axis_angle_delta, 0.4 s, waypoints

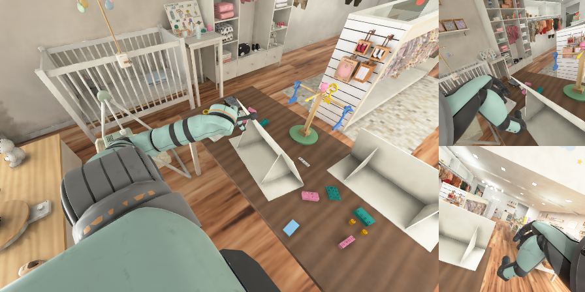R 510 -293 281, 58 27 -77, 80 -33 49, 23, tips 14 15 91, 13 64 91, 5 36 62. L 431 426 321, 54 -10 -84, -43 -89 -17, 23, tips 13 -15 91, 13 -63 91, 5 -37 62. Base. Head 52 46. Camera 63 70 747, 40 55 -74, 79 -61 -3

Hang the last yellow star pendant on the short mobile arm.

right position: -0.1 -0.4 -0.1; rotation: 0.96 -0.28 0.03 0.2; gripper: 2.3; thumb: 0.0 0.0 0.0; index: 0.0 0.0 0.0; middle: 0.0 0.0 0.0
left position: -0.1 -0.4 0.2; rotation: 0.88 -0.47 0.04 0.2; gripper: 2.3; thumb: 0.0 0.1 0.0; index: 0.1 0.0 0.0; middle: 0.0 0.0 0.0
base: 0.2 1.0 -0.6
